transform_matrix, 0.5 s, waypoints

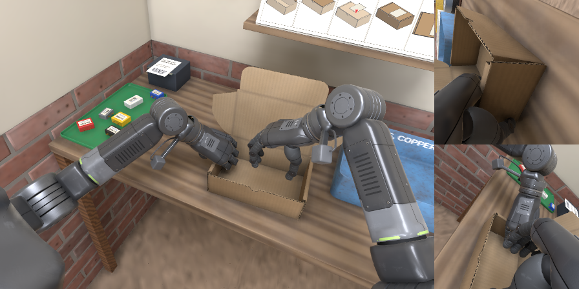R 592 -133 140, 6 0 -100, 13 99 1, 60, tips 15 9 125, 21 84 125, 4 84 126, -12 85 121, -28 87 109. L 674 18 23, 55 4 -83, 8 99 10, 4, tips 15 -45 122, 20 -65 124, 5 -63 124, -12 -60 120, -28 -63 109. Base. Camera 124 -168 614, 69 24 -68, 37 -93 4
right matrix: -0.990 0.126 0.057 0.592 0.127 0.992 -0.002 -0.133 -0.057 0.005 -0.998 0.140; gripper: 0.060; thumb: 0.015 0.009 0.125; index: 0.021 0.084 0.125; middle: 0.004 0.084 0.126; ring: -0.012 0.085 0.121; little: -0.028 0.087 0.109
left matrix: -0.831 0.079 0.551 0.674 0.123 0.991 0.043 0.018 -0.543 0.104 -0.833 0.023; gripper: 0.004; thumb: 0.015 -0.045 0.122; index: 0.020 -0.065 0.124; middle: 0.005 -0.063 0.124; ring: -0.012 -0.060 0.120; little: -0.028 -0.063 0.109
base: 0.000 0.000 0.000

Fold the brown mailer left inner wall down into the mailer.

right matrix: -0.990 0.127 0.057 0.592 0.127 0.992 -0.003 -0.133 -0.057 0.004 -0.998 0.140; index: 0.021 0.084 0.126
left matrix: -0.823 0.134 0.552 0.677 0.166 0.986 0.009 0.017 -0.543 0.099 -0.834 0.021; gripper: 0.000; thumb: 0.016 -0.056 0.117; index: 0.020 -0.058 0.122; middle: 0.005 -0.059 0.122; ring: -0.012 -0.058 0.119
